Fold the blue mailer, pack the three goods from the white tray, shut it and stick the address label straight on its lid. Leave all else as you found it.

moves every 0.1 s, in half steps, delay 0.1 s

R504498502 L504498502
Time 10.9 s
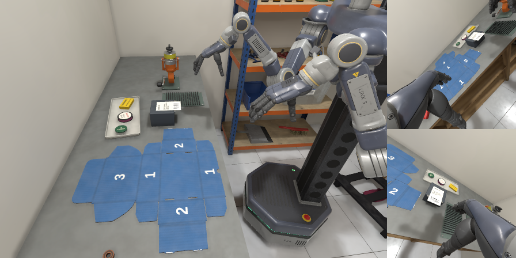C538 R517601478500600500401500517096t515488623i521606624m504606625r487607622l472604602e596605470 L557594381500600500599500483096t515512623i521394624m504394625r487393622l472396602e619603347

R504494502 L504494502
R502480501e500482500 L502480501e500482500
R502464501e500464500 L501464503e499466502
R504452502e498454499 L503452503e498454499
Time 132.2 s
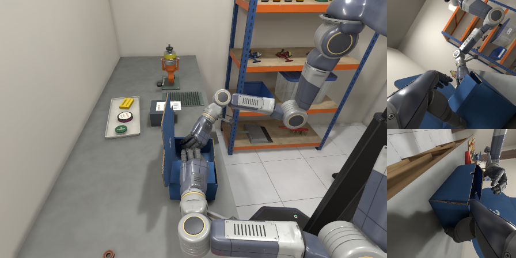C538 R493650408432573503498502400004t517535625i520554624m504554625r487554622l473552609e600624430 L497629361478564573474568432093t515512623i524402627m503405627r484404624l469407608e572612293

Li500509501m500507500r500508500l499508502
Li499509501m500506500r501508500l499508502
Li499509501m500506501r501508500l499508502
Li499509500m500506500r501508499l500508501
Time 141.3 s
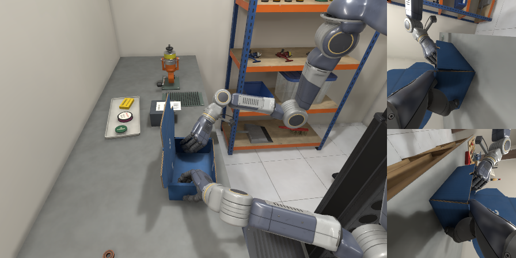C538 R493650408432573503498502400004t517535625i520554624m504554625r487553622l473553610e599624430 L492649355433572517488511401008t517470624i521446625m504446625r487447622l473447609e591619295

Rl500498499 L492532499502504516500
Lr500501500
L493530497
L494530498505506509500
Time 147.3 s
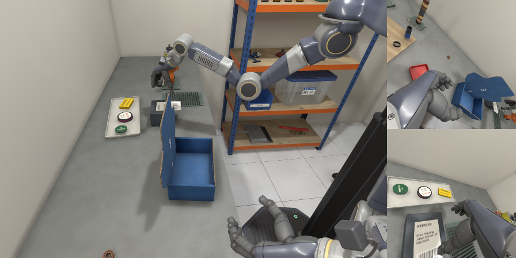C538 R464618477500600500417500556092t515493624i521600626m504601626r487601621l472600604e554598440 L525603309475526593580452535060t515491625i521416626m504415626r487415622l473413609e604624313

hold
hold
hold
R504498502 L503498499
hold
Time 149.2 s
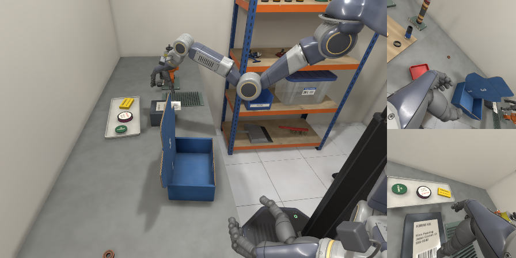C538 R464618477500600500417500556096t515488623i523606624m506606626r490540570l479539561e554598440 L525602309475526593581452534060t515491625i521416626m504415626r487415622l473413609e604624313

Lt513493501i501491499m500497500
Rr500500499 Lt541471494i502474495m500480501r499490500l499497499
Lt553448479i504457484m500457495r498473498l496490496
Lt537432461i504457477m500443480r496456487l491475487
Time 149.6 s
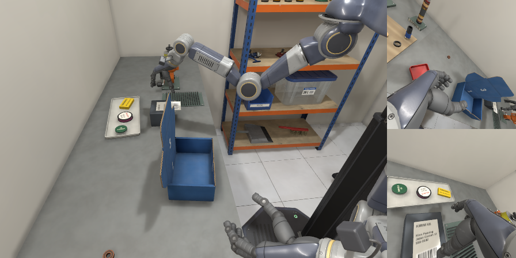C538 R464618477500600500417500556096t515488623i523606624m506606626r490540566l479539560e554598440 L525602309475526593581452534060t546474623i522397623m504402627r487408622l472411608e604624313

Lt498432455i503473482r496456479l489471481
Lt484455468m500478483r498475485l492479484
Lt490481485i501493493m500491491r499490492
Lt494494496m500496496r499494493l499495494
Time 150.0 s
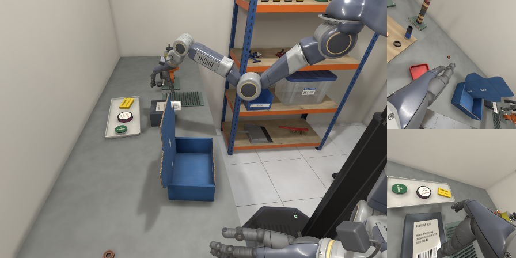C538 R464618477500600500417500556096t515488623i523606624m506606626r490540566l479539560e554598440 L525602309475526593581452534028t560399575i526361602m504350605r483361604l461381589e604624313

Lt496499501m500498499
Lt496499500m500499499
Lt498499500
hold
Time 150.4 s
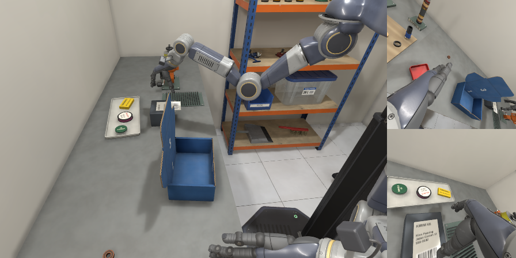C538 R464618477500600500417500556096t515488623i523606624m506606626r490540566l479539560e554598440 L525602309475526593581452534029t556396574i526357597m504347602r482356597l460377585e604624313

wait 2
Lt501500500
hold
Lt499500500
Lt497499500
Lt496499500
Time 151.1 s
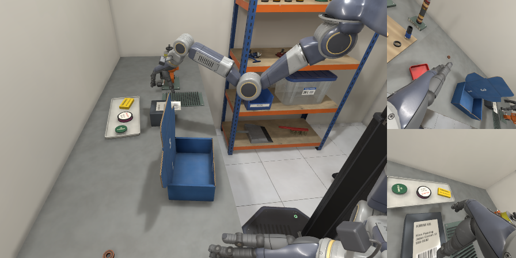C538 R464618477500600500417500556096t515488623i523606624m506606626r490540566l479539560e554598440 L525602309475526593581452534030t557397574i526357597m504347602r482356597l460377585e604624313

Lt499500500
hold
hold
hold
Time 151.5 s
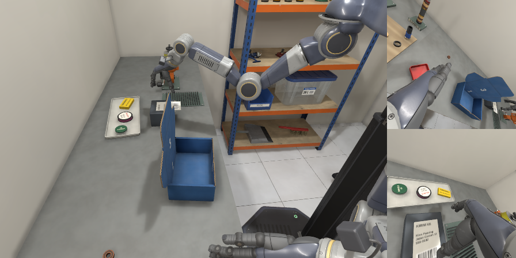C538 R464618477500600500417500556096t515488623i523606624m506606626r490540566l479539560e554598440 L525602309475526593581452534029t555396574i526357597m504347602r482356597l460377585e604624313

hold
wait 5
B501496503
B503487511
B506475523
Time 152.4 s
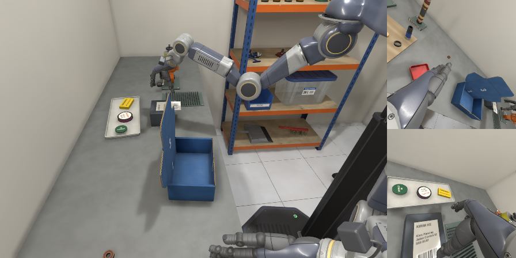C538 R463618477500600500417500556096t515488623i523606624m506606626r490540566l479539560e554598441 L525603309475525593580452535029t555396574i526357597m504347602r482356597l460377585e604624314

B509464533
B511454541
L501498507 B513446547
B515442551
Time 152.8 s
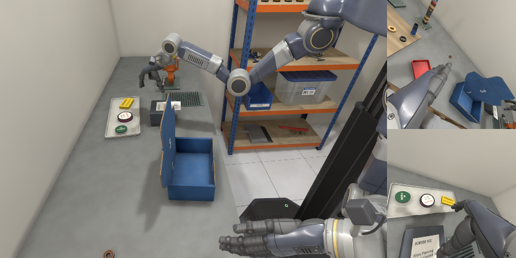C538 R449618476500600500411500546096t515488623i523606624m506606626r490540566l479539560e545598449 L529602316465525590576452544029t555396574i527357597m504347602r482356597l460377585e607624327

B516441553
B515442553
B514445550
B513452544
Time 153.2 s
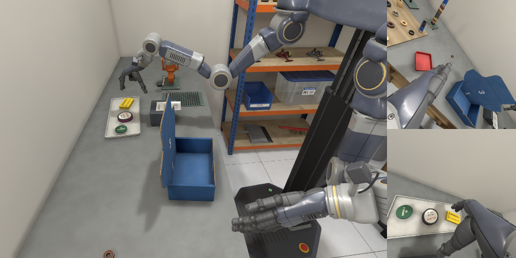C538 R429618473500600500405500531096t515488623i523606624m506606626r490540566l479539560e528598461 L534602328450526583568452556029t555396574i527357597m504347602r482356597l460377585e609624351

B510460536
B507470526
B504482516
B501493506
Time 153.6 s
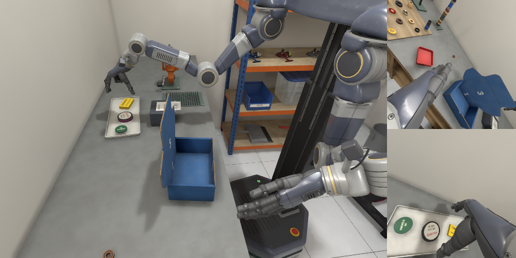C538 R416618469500600500402500521096t515488623i523606624m506606626r490540566l479539560e515598468 L536602336442526577562452562029t555396574i527357597m504347602r482356597l460377585e608624368

hold
hold
hold
hold
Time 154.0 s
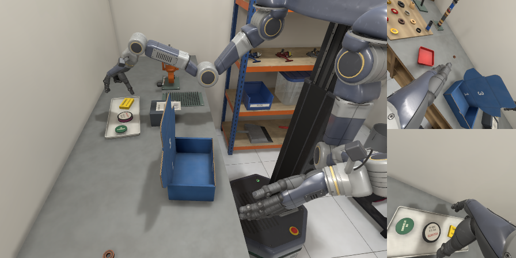C538 R417618468500600500402500521096t515488623i523606624m506606626r490540566l479539560e514598468 L537603335442525577562452562029t555396574i527357597m504347602r482356597l460377585e608624370

hold
hold
hold
hold
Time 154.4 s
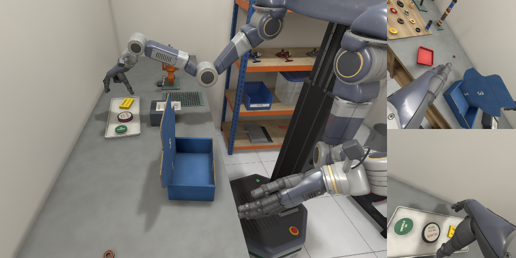C538 R416618469500600500402500521096t515488623i523606624m506606626r490540566l479539560e513598468 L536602336442526577562452562029t555396574i527357597m504347602r482356597l460377585e608624370

hold
hold
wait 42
R502544501t500507501i500493501m500496499
R504590500
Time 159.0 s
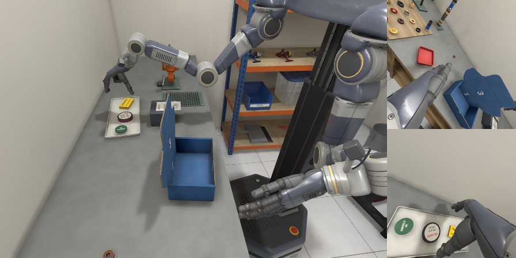C538 R416618469500600500402500521096t515488623i523606624m506606626r490540566l479539560e513598468 L536602336442526577562452562029t555396574i527357597m504347602r482356597l460377585e608624370

R504606500500502500500m501495500
R504598500t500505501i500498500
R504582500t500500501i501500500m500497500
R502564501t500499500i500501500m500499500
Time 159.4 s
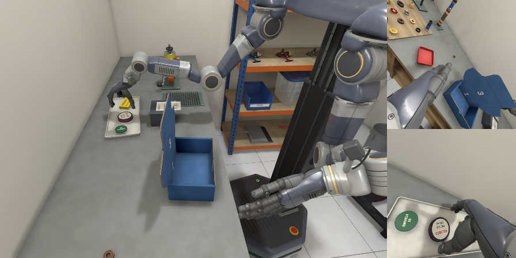C538 R417639468500600500402500521089t515496624i523598625m507600625r490540566l479539560e519604469 L536602336442526577562452562029t555396574i527357597m504347602r482356597l460377585e608624370

R502546501i500501500
R504534502
R502516501
hold
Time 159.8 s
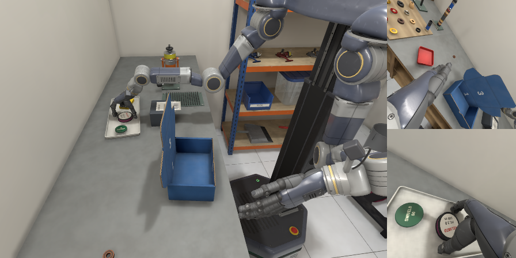C538 R417651468500600500402500521089t515495624i524599625m506599625r490540566l479539560e521605470 L536602336442526577562452562029t555396574i527357597m504347602r482356597l460377585e608624370

hold
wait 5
Rt500506500i500495500m500495500
hold
Rt500505500i500495500m500495500
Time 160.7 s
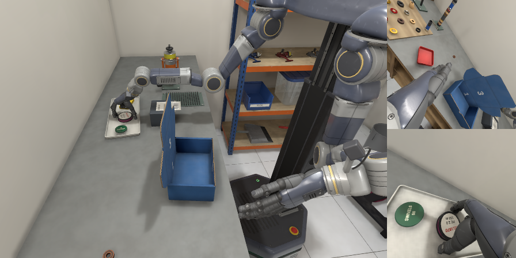C538 R417651468500600500402500521086t515496624i524597625m506598625r490540566l479539560e521605470 L536602336442526577562452562029t555396574i527357597m504347602r482356597l460377585e608624370

Rt500505500i500495500m500495500
Rt500505500i500495500m500495500
Rt500505500i500495500m500495500
Rt500505500i500495500m500495500
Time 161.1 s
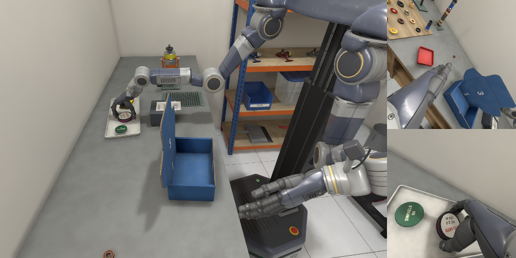C538 R417651468500600500402500521072t515504624i523590625m506591625r490540566l479539560e521605470 L536602336442526577562452562029t555396574i527357597m504347602r482356597l460377585e608624370

Rt500505500i500495500m500495500
Rt499500500i501500500m500495500
Ri500499500m500499500
Rt500506500i500497500m500499500r500500499
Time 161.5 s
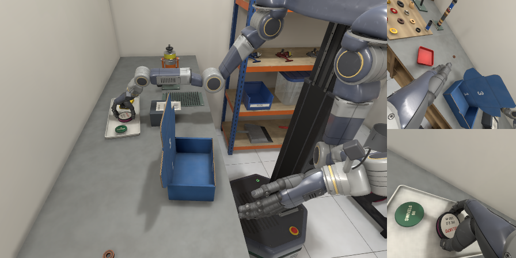C538 R417651468500600500402500521065t515506624i524587625m506586625r490540566l479539560e521605470 L536602336442526577562452562029t555396574i527357597m504347602r482356597l460377585e608624370

Rt501513500i499495500m500497500r500500497l500500498
Rt501515499i499494500m500495499l501500497
Ri499493500m500494499r500500497
Rt501513499i500491500m500492499r500500497l501501497
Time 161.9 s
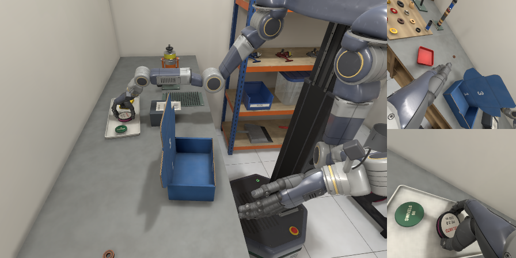C538 R417651468500600500402500521062t515509624i524586625m506586625r490540564l479539558e521605470 L536602336442526577562452562029t555396574i527357597m504347602r482356597l460377585e608624370

Rr500500497
Rr500500497l500500498
Rr500500497l500500498
hold
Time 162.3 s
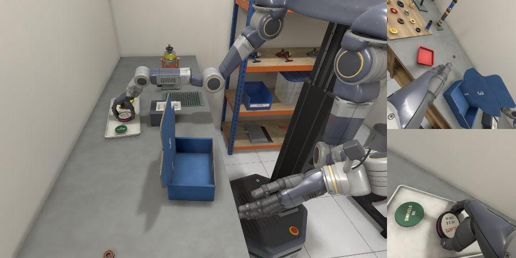C538 R417651468500600500402500521061t515509624i524585625m506585625r490540560l479540555e521605470 L536602336442526577562452562029t555396574i527357597m504347602r482356597l460377585e608624370

R502480501i499493500r500501498l500501498
R504450502
R519434491
R548438475500498500500r499501499l500501499
